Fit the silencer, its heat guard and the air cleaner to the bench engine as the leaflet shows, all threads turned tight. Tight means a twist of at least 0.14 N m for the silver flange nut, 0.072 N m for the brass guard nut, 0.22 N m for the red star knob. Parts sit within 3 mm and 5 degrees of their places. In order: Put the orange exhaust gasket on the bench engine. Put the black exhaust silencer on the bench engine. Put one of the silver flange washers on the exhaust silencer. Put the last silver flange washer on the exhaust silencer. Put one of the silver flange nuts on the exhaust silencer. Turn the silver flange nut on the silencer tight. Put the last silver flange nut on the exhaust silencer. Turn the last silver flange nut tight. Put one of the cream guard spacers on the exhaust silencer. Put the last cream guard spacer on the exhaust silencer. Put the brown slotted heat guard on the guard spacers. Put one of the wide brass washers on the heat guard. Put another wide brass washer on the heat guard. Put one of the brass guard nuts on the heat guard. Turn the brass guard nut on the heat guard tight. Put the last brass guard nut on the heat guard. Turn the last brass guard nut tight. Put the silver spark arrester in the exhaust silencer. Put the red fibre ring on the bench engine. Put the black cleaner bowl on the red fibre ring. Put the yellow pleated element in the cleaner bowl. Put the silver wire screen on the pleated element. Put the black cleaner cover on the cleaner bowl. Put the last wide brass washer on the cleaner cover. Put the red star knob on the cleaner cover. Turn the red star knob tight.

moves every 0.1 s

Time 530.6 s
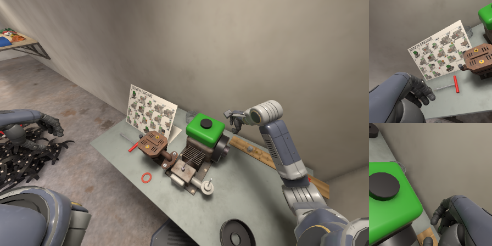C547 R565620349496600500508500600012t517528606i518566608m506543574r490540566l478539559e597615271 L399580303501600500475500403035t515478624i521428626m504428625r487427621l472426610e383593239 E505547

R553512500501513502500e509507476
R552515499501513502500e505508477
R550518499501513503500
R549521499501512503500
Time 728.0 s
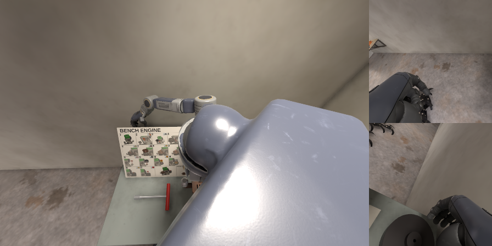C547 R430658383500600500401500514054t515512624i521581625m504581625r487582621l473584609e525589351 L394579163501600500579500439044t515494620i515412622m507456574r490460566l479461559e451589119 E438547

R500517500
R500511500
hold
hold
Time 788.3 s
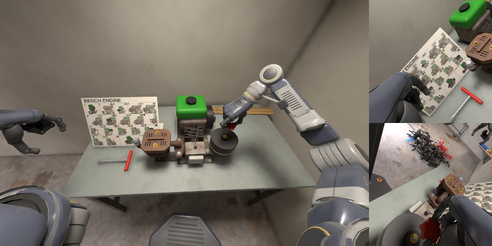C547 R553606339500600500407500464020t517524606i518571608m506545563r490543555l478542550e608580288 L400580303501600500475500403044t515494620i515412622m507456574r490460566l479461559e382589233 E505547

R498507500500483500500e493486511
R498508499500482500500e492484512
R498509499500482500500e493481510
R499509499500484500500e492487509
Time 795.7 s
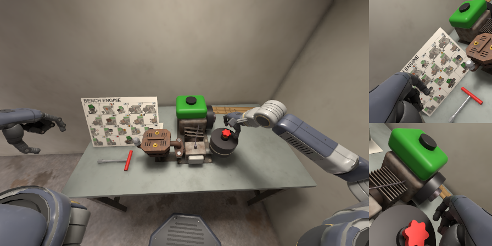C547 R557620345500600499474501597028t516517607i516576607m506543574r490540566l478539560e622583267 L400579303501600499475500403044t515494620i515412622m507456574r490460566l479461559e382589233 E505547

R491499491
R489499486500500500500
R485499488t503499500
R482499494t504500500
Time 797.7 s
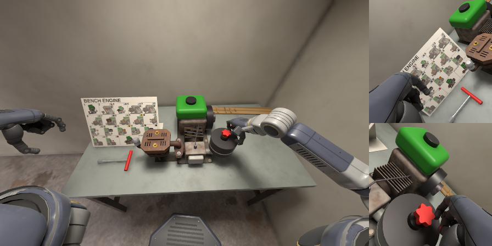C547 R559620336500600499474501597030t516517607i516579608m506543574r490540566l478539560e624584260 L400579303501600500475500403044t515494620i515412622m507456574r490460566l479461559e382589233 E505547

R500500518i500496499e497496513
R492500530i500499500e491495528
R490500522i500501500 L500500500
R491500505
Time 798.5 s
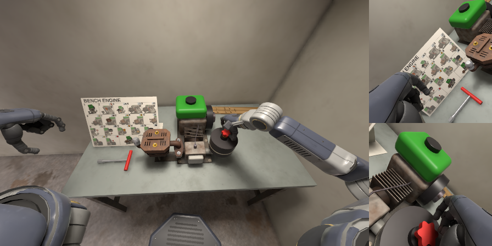C547 R552620341500600499474501597029t514516607i516577607m506543574r490540566l478539560e621582269 L400579303501600500475500403044t515494620i515412622m507456574r490460566l479461559e381589234 E505547

R481500500t503500500
R482500505
R486499504t502501499e494495513
R491499497e498495506
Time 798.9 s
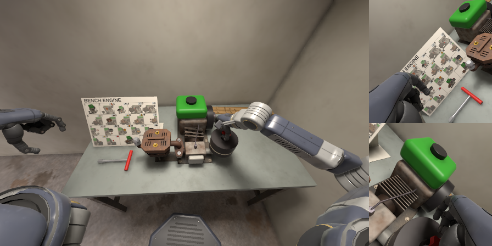C547 R546620342500600499474501597029t518516607i516577607m506543574r490540566l478539560e618582274 L400579303501600499475500403044t515494620i515412622m507456574r490460566l479461559e382589233 E505547

R500500480t500501499
R509500468t499500500
R512499476t498500500
R511499493
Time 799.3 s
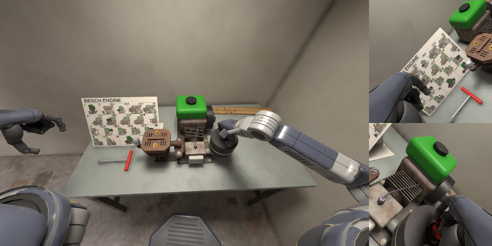C547 R548620333500600500474500597029t516517607i516578607m506543574r490540566l478539560e621583268 L400579303501600500475500403044t515494620i515412622m507456574r490460566l479461559e382589234 E505547

R510500506
R512501512
R517500510
R520500505i498499500
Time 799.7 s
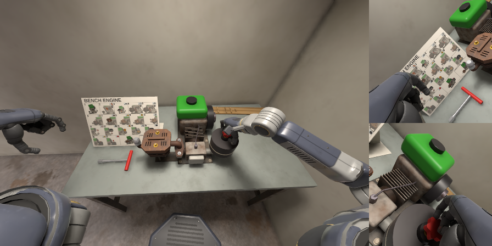C547 R552620336500600499474501596030t516517607i517579607m506543574r490540566l478539560e623583266 L400580303501600499475500403044t515494620i515412622m507456574r490460566l479461559e382589233 E505547

R521500498e507498485
R519500493i499497500
R514500495i500496500
R508499501i500496500
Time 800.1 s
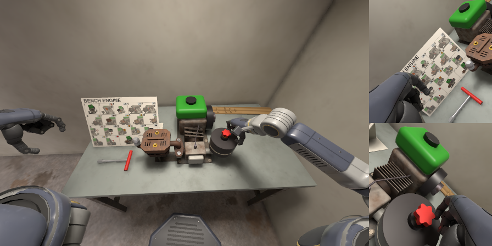C547 R560620336500600499474501597029t516517607i516578608m506543574r490540566l478539560e624583260 L400579303501600500475500403044t515494620i515412622m507456574r490460566l479461559e382589233 E505547

R500499518i500496500
R493500531i500499500
R490500522i500501500
R491500504
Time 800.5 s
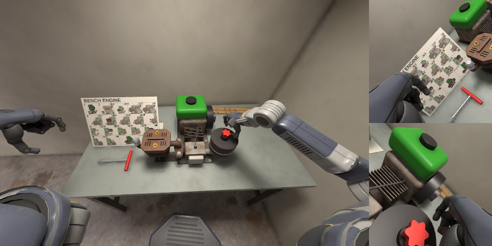C547 R557620345500600499474501597028t516517607i516576608m506543574r490540566l478539560e622582267 L400579303501600499475500403044t515494620i515412622m507456574r490460566l479461559e382589233 E505547

R491499492e500498502
R489499486e500498501
R485499488t503500500e498500504
R482499494t504500500e495500510
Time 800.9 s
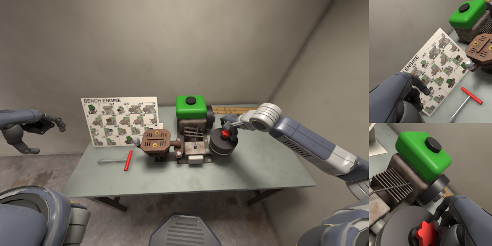C547 R552620341500600499474501597029t514516607i516577608m506543574r490540566l478539560e621582269 L400579303501600500475500403044t515494620i515412622m507456574r490460566l479461559e381589234 E505547

R481500500t504500500
R482500505
R486499504
R493499499
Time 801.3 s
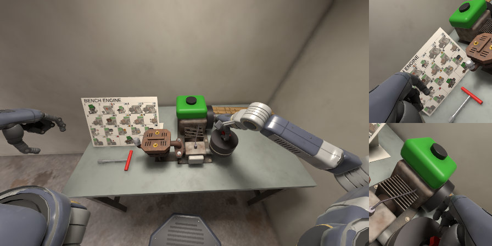C547 R545620342500600499474501597029t518516607i516577608m506543574r490540566l478539560e618582274 L400580303501600499475500403044t515494620i515412622m507456574r490460566l479461559e382589233 E505547

R511499492t500501499
R527500488t499501500
R521500491t498500500
R508500496
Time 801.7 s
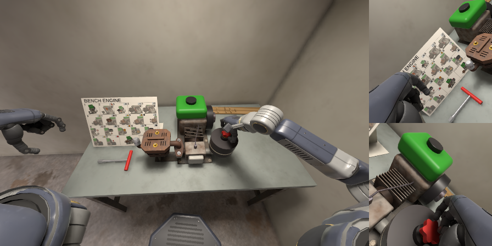C547 R552620339500600500474500597029t516517607i516577608m506543574r490540566l478539560e621583268 L400579303501600500475500403044t515494620i515412622m507456574r490460566l479461559e381589234 E505547

Re501496500
hold
R500499499
R500499498500499500500
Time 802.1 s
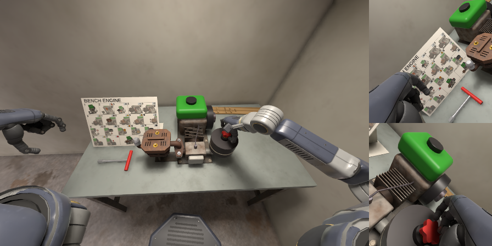C547 R553620339500600499474501597029t516516607i516577608m506543574r490540566l478539560e622582267 L400580303501600499475500403044t515494620i515412622m507456574r490460566l479461559e382589233 E505547

R501499499500493500500
R501499500500486500500
R501499500501484500500
R500499500501484500500
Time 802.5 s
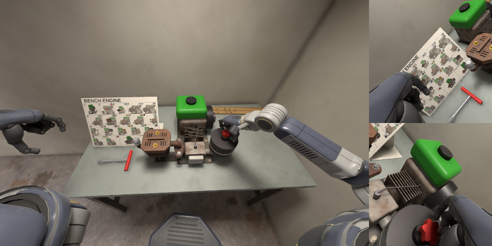C547 R553620339501600500455501589029t516516607i516577608m506543574r490540566l478539560e623582265 L400580303501600500475500403044t515494620i515412622m507456574r490460566l479461559e382589233 E505547

R500500499500483500500
R499500496500484501500
R495500484500491500500e503500493
R492500474500497500500e505498489
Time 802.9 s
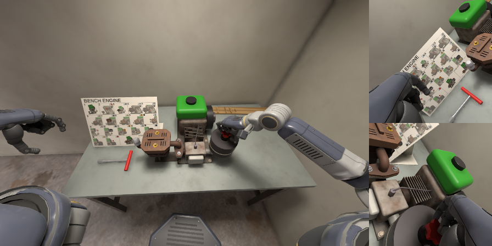C547 R551620336500600500440500580029t516516607i516578608m506543574r490540566l478539560e623583263 L400580303501600499475500403044t515494620i515412622m507456574r490460566l479461559e382589233 E505547

R497499482
R505499497
R506500508
R507500514
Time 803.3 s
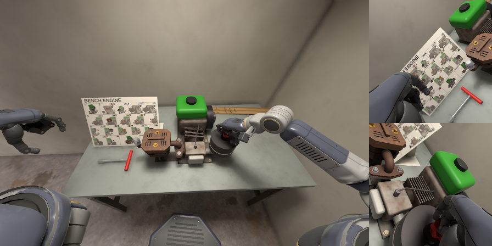C547 R551620335500600500439500579029t516516607i517578608m506543574r490540566l478539560e624583262 L400579303501600500475500403044t515494620i515412622m507456574r490460566l479461559e382589234 E505547

R512500515
R517500512i499499499
R519500505
R519500500
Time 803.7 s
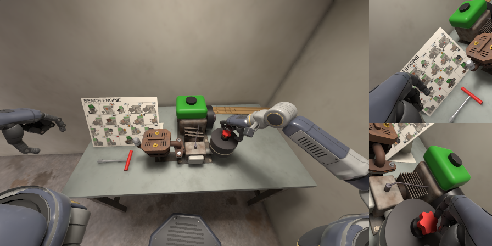C547 R557620338500600500439500580030t516516607i516580608m506543574r490540566l478539560e624583261 L400579303501600499475500403044t515494620i515412622m507456574r490460566l479461559e382589233 E505547

R515500500i500496499
R509500505
R494499516
R481499525e489492532
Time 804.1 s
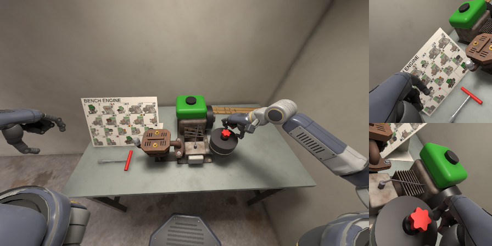C547 R558620344500600500440500580029t516516607i516576607m506543574r490540566l478539560e623583263 L400579303501600500475500403044t515494620i515412622m507456574r490460566l479461559e382589234 E505547

R482500516i500501501
R489500500
R494499488
R495499483
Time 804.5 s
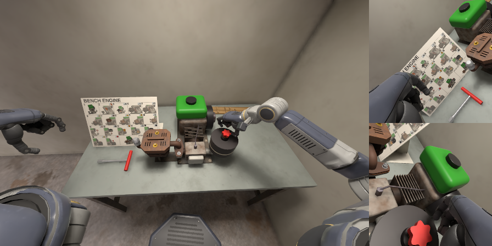C547 R553620344500600500440500580029t513516607i516577608m506543574r490540566l478539560e621581268 L400579303501600499475500403044t515494620i515412622m507456574r490460566l479461559e382589233 E505547

R490499484t504500500
R486499488
R482500493
R481500498t503501499
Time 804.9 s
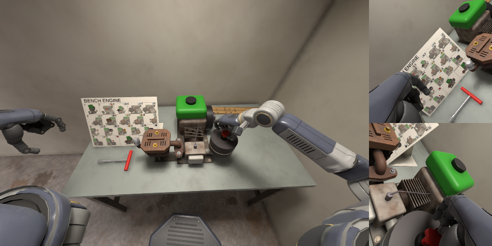C547 R547620340500600500440500580030t517515607i516577608m506543574r490540566l478539560e621582268 L400579303501600500475500403044t515494620i515412622m507456574r490460566l479461559e382589234 E505547

R485500498
R492500494t500502499
R507499482e508497485
R520499473t498500500
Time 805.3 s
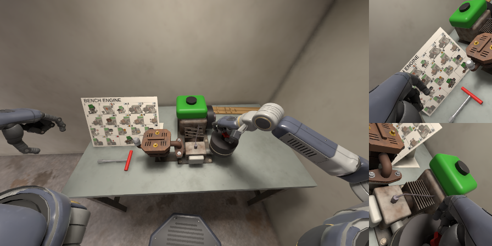C547 R548620335500600500440500580028t518517606i516577608m506543574r490540566l478539560e622581267 L400580303501600499475500403044t515494620i515412622m507456574r490460566l479461559e382589233 E505547

R519499481
R511500497
R506500510
R506500515
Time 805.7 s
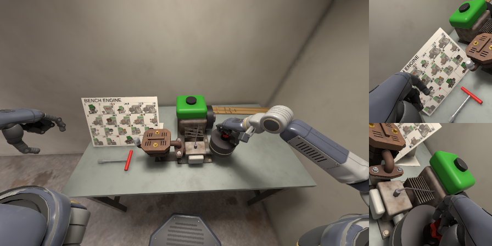C547 R551620334500600500439500579029t516517607i517577608m506543574r490540566l478539560e624582262 L400579303501600500475500403044t515494620i515412622m507456574r490460566l479461559e382589234 E505547

R512500515
R516500511
R519500505i499499499
R520500500i499498499
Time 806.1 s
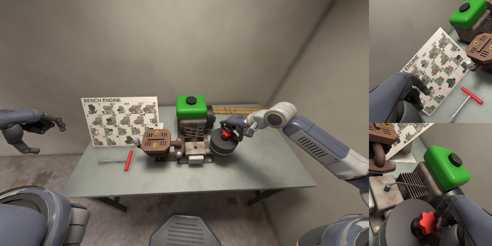C547 R557620338500600500439500580030t516517607i516580608m506543574r490540566l478539560e624582261 L400579303501600499475500403044t515494620i515412622m507456574r490460566l479461559e382589233 E505547

R515500500
R508499505i500496499
R494499517e495494518
R482500525i500499500
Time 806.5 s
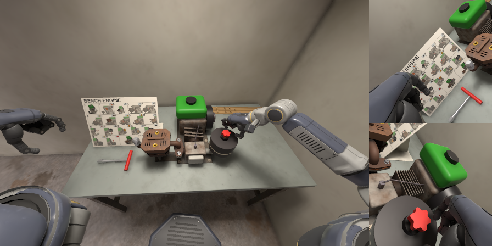C547 R559620343500600500440500580028t516517607i516577607m506543574r490540566l478539560e623582263 L400579303501600500475500403044t515494620i515412622m507456574r490460566l479461559e382589234 E505547

R482500516
R489499500i500501500
R494499488i500501500
R495499483
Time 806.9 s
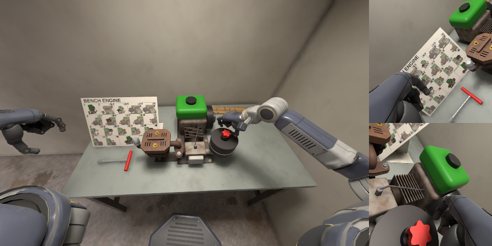C547 R553620344500600500440500580029t513517607i516577607m506543574r490540566l478539560e622581268 L400579303501600499475500403044t515494620i515412622m507456574r490460566l479461559e382589233 E505547

R490499483t503499500
R485500487t504499500
R482500493t504500500
R481500498
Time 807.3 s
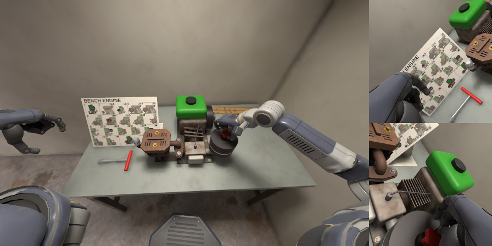C547 R547620340500600500440500580031t517515607i516577607m506543574r490540566l478539560e621582268 L400579303501600500475500403044t515494620i515412622m507456574r490460566l479461559e382589234 E505547

R485500498e496496510
R492500494
R507499482t499501499
R520499473
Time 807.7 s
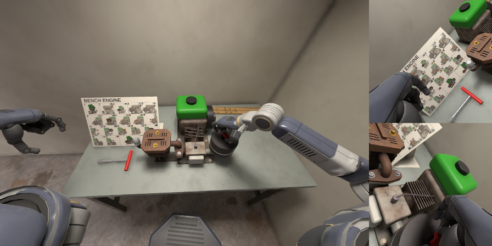C547 R547620335500600500440500580029t518517607i516577607m506543574r490540566l478539560e622581267 L400579303501600499475500403044t515494620i515412622m507456574r490460566l479461559e382589233 E505547

R519500481t498500500
R512500497
R506500510
R506500516
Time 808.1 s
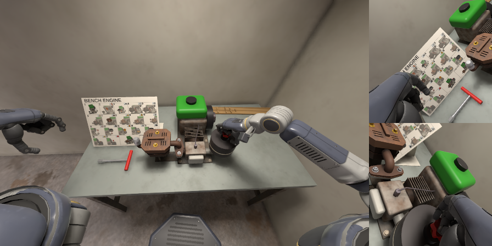C547 R551620335500600500439500579029t516516607i517578607m506543574r490540566l478539560e624583262 L400579303501600500475500403044t515494620i515412622m507456574r490460566l479461559e382589234 E505547

R512500515i499500501
R516500511i499499501e501495500
R519499504
R519499500
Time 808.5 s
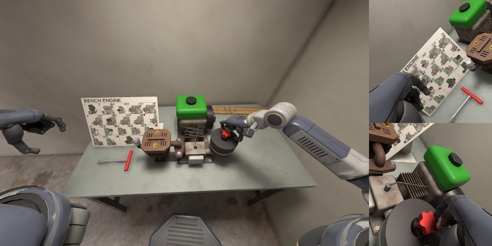C547 R557620338500600500439500580030t516516607i516580608m506543574r490540566l478539560e625581261 L400580303501600499475500403044t515494620i515412622m507456574r490460566l479461559e382589233 E505547

R515500500i499496499
R508500502i500496499
R489500501i500496499
R472500500i500498499
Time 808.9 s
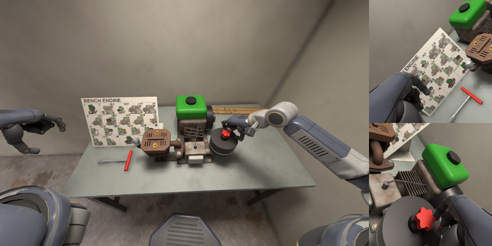C547 R556621340500600500440500580029t516516607i516577608m506543574r490540566l478539560e624582261 L400579303501600500475500403044t515494620i515412622m507456574r490460566l479461559e382589233 E505547

R477500498i500499500
hold
Ri500501500
hold
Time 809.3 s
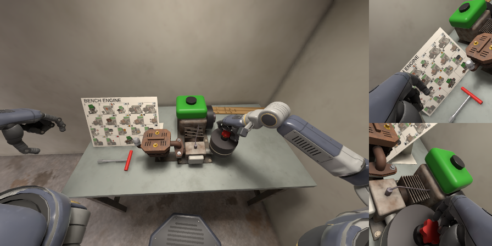C547 R553621339500600500440501580029t516516607i516576608m506543574r490540566l478539560e623582265 L400579303501600500475500403044t515494620i515412622m507456574r490460566l479461559e382589233 E505547

R501499500
hold
R500499500500490500500i500501500
R500500500500473500500
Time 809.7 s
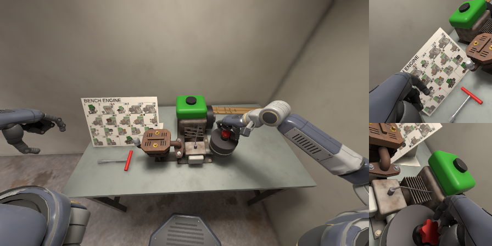C547 R553620339501600499431501572029t516516607i516577607m506543574r490540566l478539560e623582265 L400579303501600500475500403044t515494620i515412622m507456574r490460566l479461559e382589233 E505547

R500500501500461500500
R499500501500455500500
R499500500500453500500e485497529
R499499499500453500500
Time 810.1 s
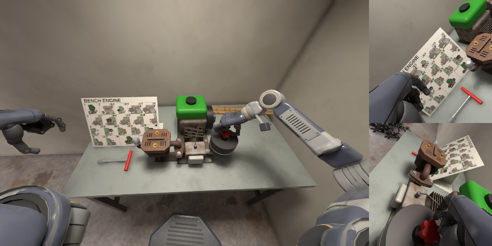C547 R552621340501600499401501512029t516516607i516578607m506543574r490540566l478539560e618583274 L400579303501600500475500403044t515494620i515412622m507456574r490460566l479461559e382589233 E505547

R499499499501453500500
R499500498501453500500e475488536
R500499498500460500500t501507499i501494500
R500499499500479500500t501512499i501488500
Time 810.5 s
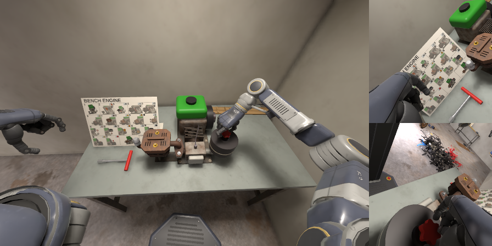C547 R552620339500600500412500452025t516519606i517575607m506543574r490540566l478539560e608579288 L400580303501600500475500403044t515494620i515412622m507456574r490460566l479461559e382589233 E505547

R501500499501494500500
Rt500501500i500501500
Rt500502499i500499498m500500497r500500498l501501498
Rt501507497i501494496r500500497
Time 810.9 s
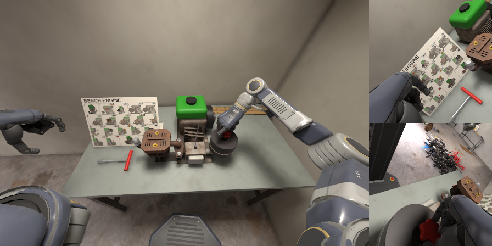C547 R552620340500600501413500450020t516522606i517572607m506543573r490540565l479539559e607579289 L400579303501600500475500403044t515494620i515412622m507456574r490460566l479461559e382589233 E505547

R500500499500504500500t501509497i501491496m500500497l501501497
R500499499500514500500t502511497i502489496m500500497r500500497
R500499499500521500500t502512497i502489497m500500497r500500497l501500498
R501499499500524500500m500500497l500500498e514504483
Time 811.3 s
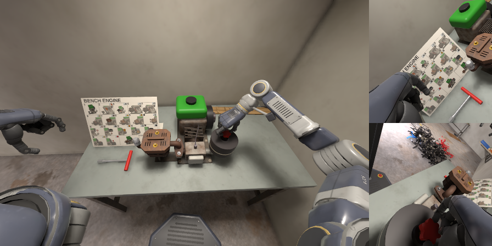C547 R552620340501600500404501471019t516523606i517570607m506543569r490540562l479540556e610581286 L400579303501600500475500403044t515494620i515412622m507456574r490460566l479461559e382589233 E505547

R501499499500525500500m500500497r500500497l500500498
R501499499500524500500m500500497l500500498
R501500499500524500500e512504482
R501500499500524500500m500500497r500501497l500501498
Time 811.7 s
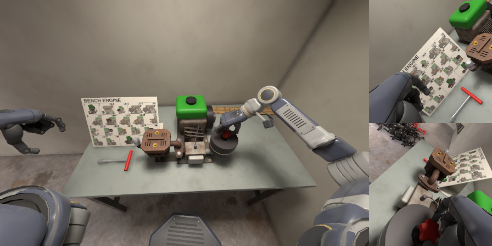C547 R552620340501600500400501508019t516523607i518570607m506543566r490540559l479540554e616582278 L400579303501600500475500403044t515494620i515412622m507456574r490460566l479461559e382589233 E505547

R501500499500524500500
R500500499500524500500e510500483
R500499499501524500500m500501498r500501499l500501499
R500499499501524500500
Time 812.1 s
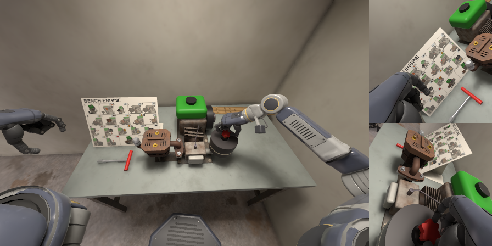C547 R552621340501600500410501544020t516523607i518570607m506544563r490541557l478541552e620582270 L400579303501600500475500403044t515494620i515412622m507456574r490460566l479461559e382589233 E505547

R500499499500525501500
R500499499500525501500m500501500r500501499e507495489
R500499499500524500500
R500499499500524500500
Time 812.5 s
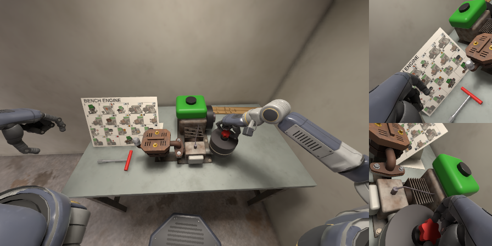C547 R552620340500600500432500573020t515523607i518570608m506545563r490542556l478542551e623581266 L400579303501600500475500403044t515494620i515412622m507456574r490460566l479461559e382589233 E505547

R500499499500525500500
R500499499500525500500e501493502
R500499499500525500500
R500499499500525500500t505513496r499501500l500500499
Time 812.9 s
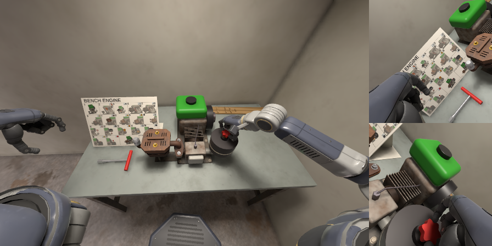C547 R553620340500600500464500593020t514523607i518570608m506545563r490542556l478542551e623579266 L400579303501600500475500403044t515494620i515412622m507456574r490460566l479461559e382589233 E505547

R501499499500521500500t503508498i500494498r500501500
R500499500500511500500t501501500i500499500r501500500l500500501
Rt500499500i500501500r500499500l500500501
Rt500497500i500503500
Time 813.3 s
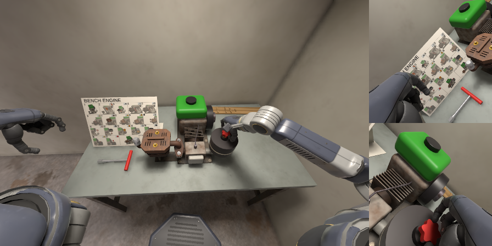C547 R553620340499600500477500597021t513522607i518571608m506545563r491543556l478542552e622579268 L400579303501600500475500403044t515494620i515412622m507456574r490460566l479461559e382589234 E505547

R501500500499501499500t500496500i500504500
Rt499495500i499506500m500499502r500500501l501499501
Rt501495500m500499505r500499502l500500503
Rt502497500i499503500m500498507r500499506l501498505
